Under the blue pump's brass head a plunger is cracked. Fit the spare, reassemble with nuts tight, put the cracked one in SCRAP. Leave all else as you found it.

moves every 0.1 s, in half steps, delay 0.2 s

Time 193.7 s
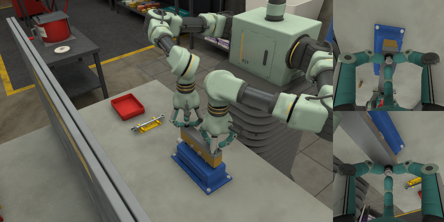C537 R507654432500600500409500542020t500482633i516509633m485509633e486583499 L528653401500600500479500402020t500518633i515491633m484491632e590599367

R502498503500350500500e502498496 L499498503500350500500
R502498503500374500500 L500496504500374500500
R502498503500418500500 L502498503500416500500
R499498503500458500500
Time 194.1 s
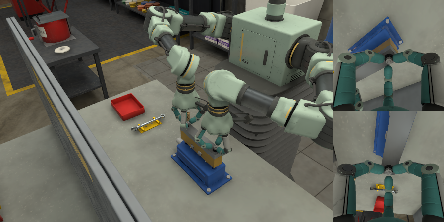C537 R507654432500600500407500464020t500482633i516509633m485509633e487581498 L528653401499600500556500417020t500518633i515491633m484491632e589604367

hold
hold
hold
hold
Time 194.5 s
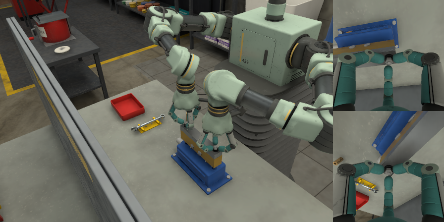C537 R507654432500600500426500433020t500482633i516509633m485509633e487581498 L528654401499600500582500442020t500518633i515491633m484491632e589607367

Rt500505500i495497500m505497500 L499496503t500495500i496502500m504503500
hold
Rt500505500 Lt500495500i496503500m504503500
Rt500504500i495497500m505497500 Lt500495500i496503500m504503500
Rt500499500i499500500m505497500 Lt500500499i496503500m504502500
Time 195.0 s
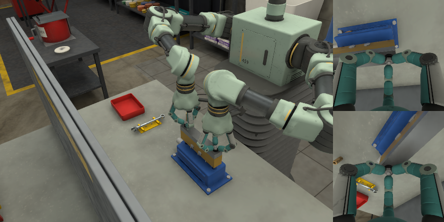C537 R507654432500600500426500433013t500486633i513507633m488507633e487581498 L528653401499600500582500443014t500515633i513492633m487492633e589607367

Rt500501499i497498498m503498498 Lt500501499i496502500m501500500
Rt500503497i494497495m505497495 Lt500498498i498501498m502501498
Rt500504497m505497494 Lt500495497i496502496m505503496
R502498503500524500500t500503498i495498496m503498496 L502498503500524500500t500495498i497501497m504502497
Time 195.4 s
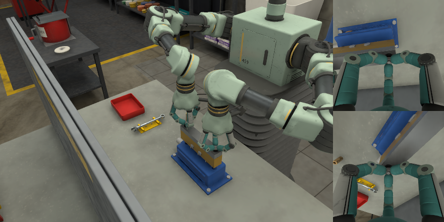C537 R507653432500600500426500433009t500486633i511506634m490506634e487581498 L528653401499600500582500442009t500514633i510495633m489494633e589607367

R502498503500566500500m503498497 L502498503500566500500
R502498503500608500500 L502498503500608500500i497502498
R502498503500634500500i496497497m504497497 L502500503500634500500m504503497
R502498503500646500500m505497497 L499500503500644500500
